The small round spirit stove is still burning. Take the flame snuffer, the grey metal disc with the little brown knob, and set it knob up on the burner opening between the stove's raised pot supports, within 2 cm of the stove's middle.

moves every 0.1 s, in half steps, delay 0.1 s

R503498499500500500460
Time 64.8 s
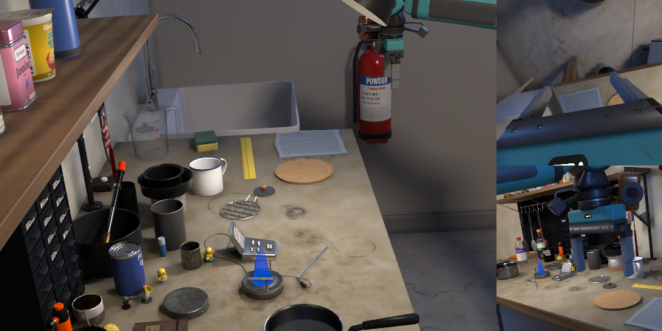C523 R590645714500600500497500400110

R493508489499500502460
R479526476501500504460
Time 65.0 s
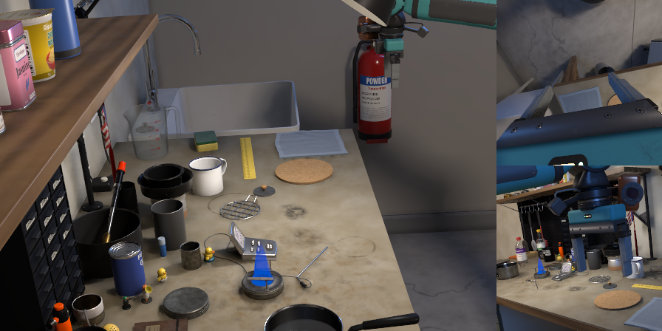C523 R590645714500600500497500400094

R455542454501500509460
R430550433502500511500
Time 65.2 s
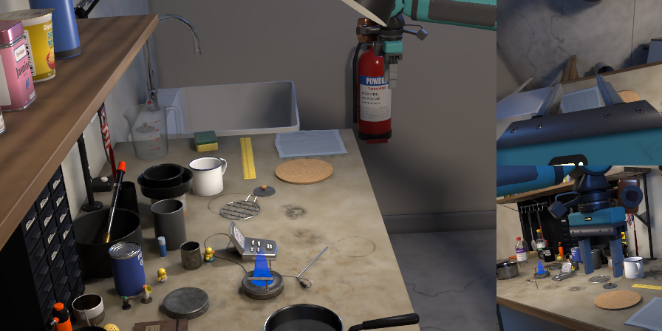C523 R588647712499600500497500400054

R412546418501500515500
R400538410500500519500
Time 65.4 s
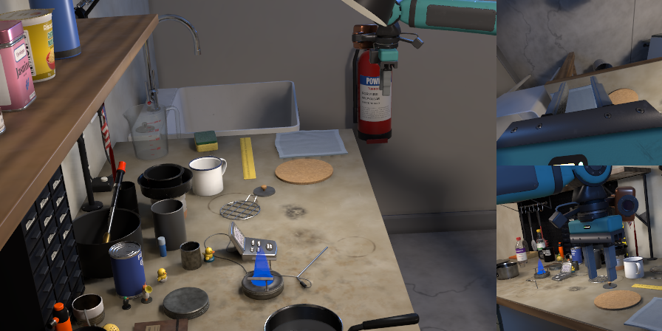C523 R582651707496600501497500400043

R396526404499500521500
R392516402500500523500
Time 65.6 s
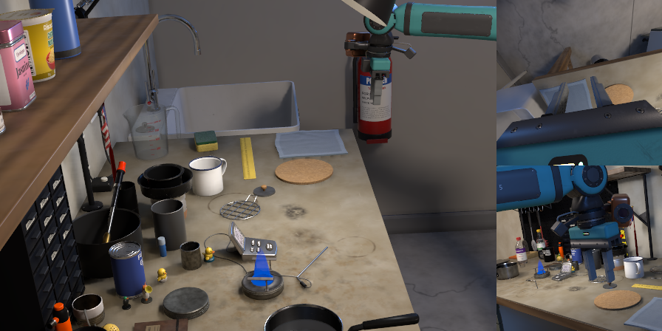C523 R574655700491600501497500400043

R391508400500500523500
R391504400501502526500
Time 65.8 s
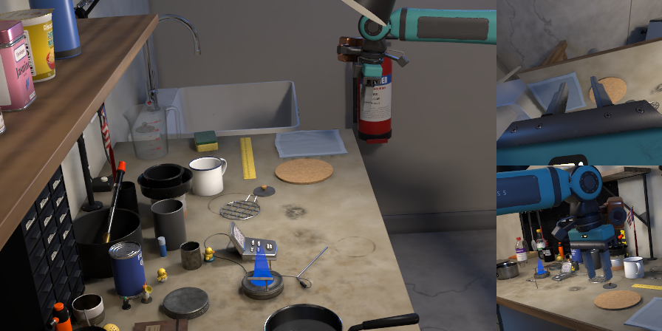C523 R565656692486599501497500400043

R391502400500502525500
R391500400501500526500
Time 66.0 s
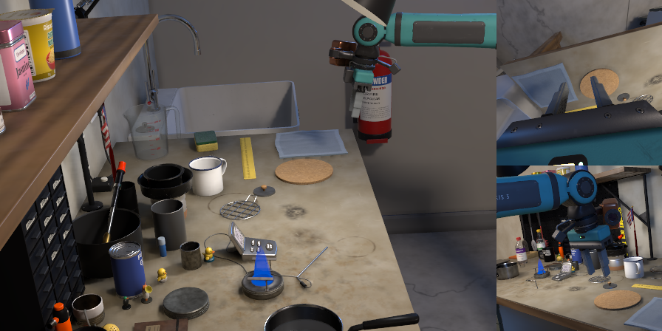C523 R557657684479598501497500400043

R391498400500500525500
R389500399500500525500
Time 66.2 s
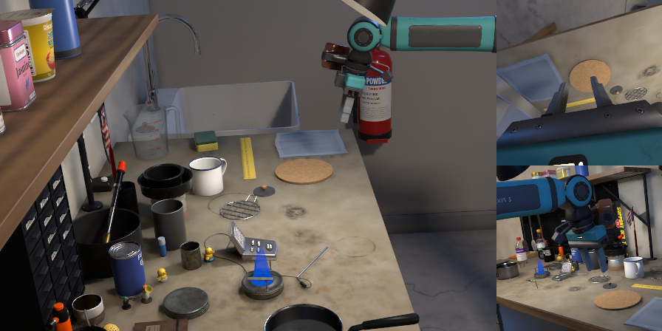C523 R548657677473596502496501400043

R391500400500500525500
R390500402500500525500
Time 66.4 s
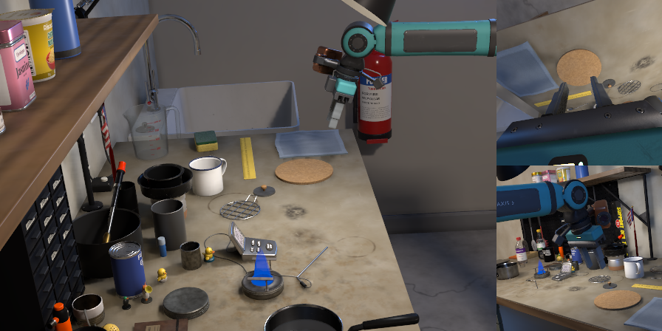C523 R539658669467594502496500400043

R390508404500500523500
R388514407500500523500
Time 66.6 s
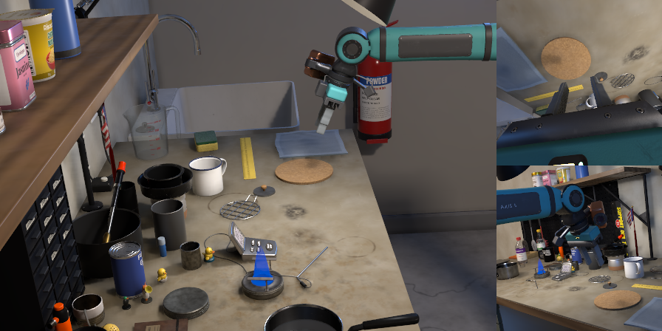C523 R530658661461592502496500400043

R388528416501500522500
R389544425500500519500
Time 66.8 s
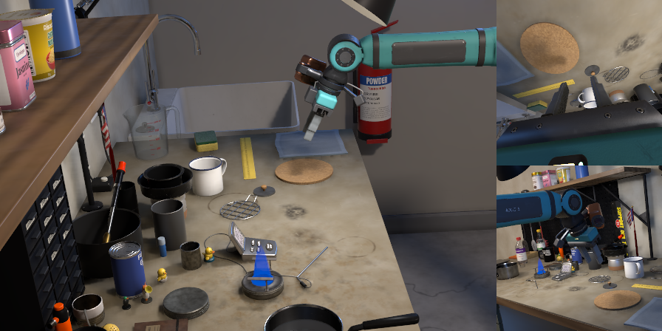C523 R521659654456590502496500400043

R401554439499500515500
R417560458
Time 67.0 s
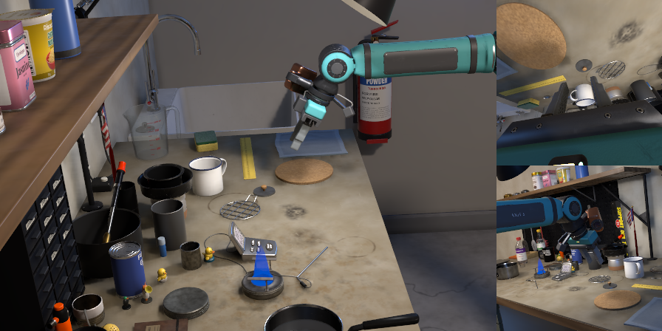C523 R512663648451587502496500400043

R441554475
R464540489
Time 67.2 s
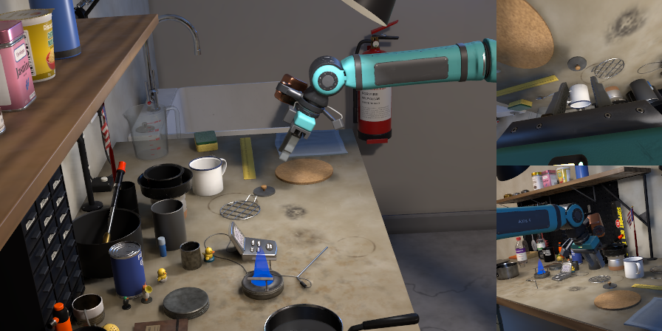C523 R506668644450586502496500400043

R480526497
R492514499
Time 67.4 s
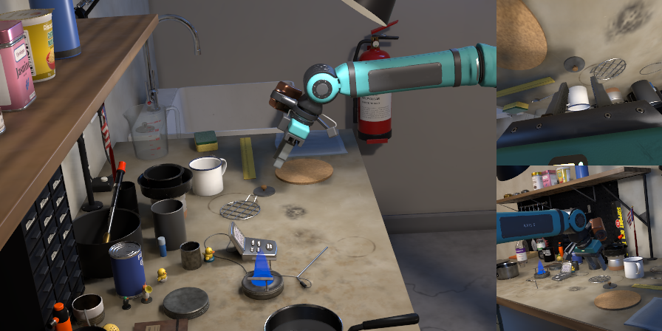C523 R502672644449586502496500400043

hold
hold
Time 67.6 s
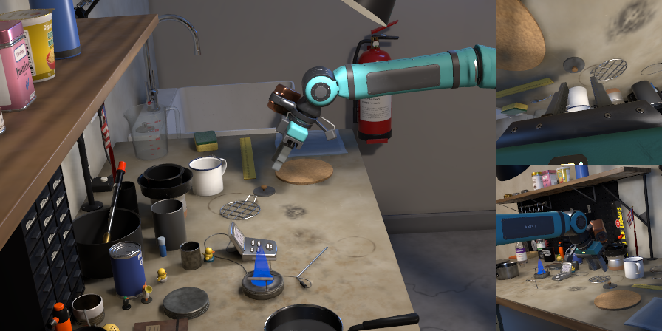C523 R502673644449586502496500400043

R500498500
hold
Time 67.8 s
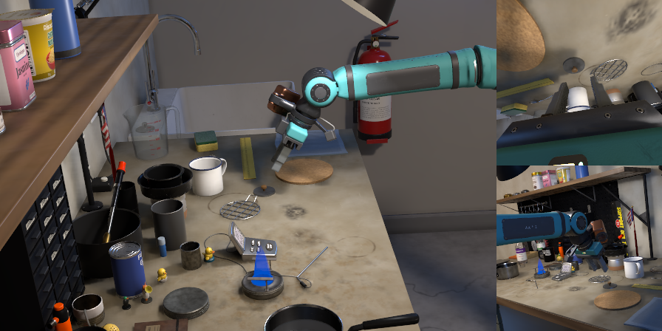C523 R502673644449586502496500400043

hold
hold
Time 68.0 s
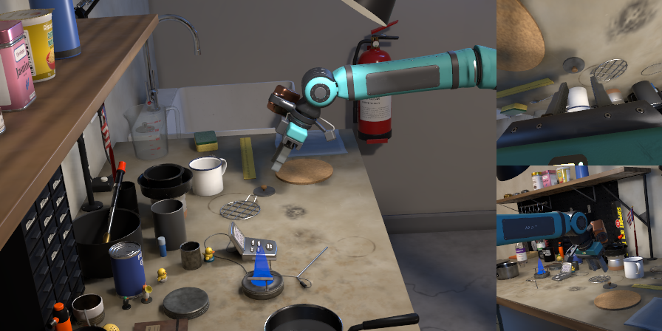C523 R501673644449586502496500400043

hold
hold
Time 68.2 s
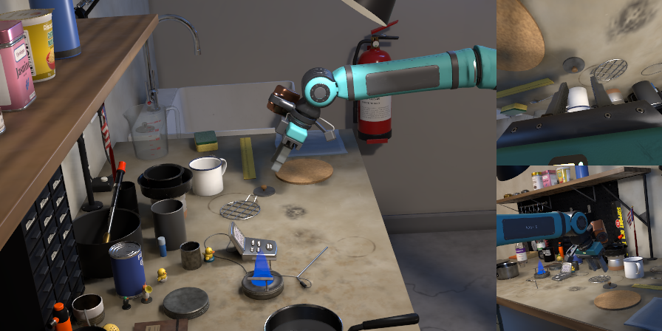C523 R501673644449586502496500400043

R503496499
R504494499
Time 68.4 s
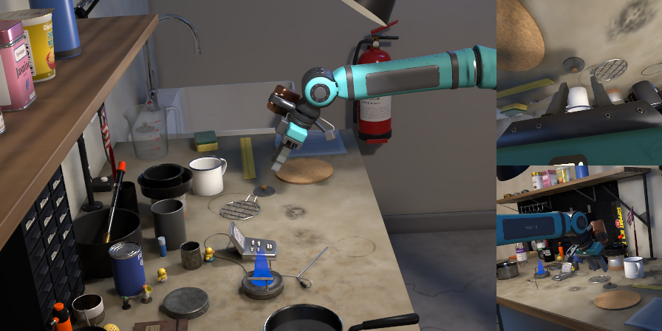C523 R501673644449586502496500400043

hold
hold
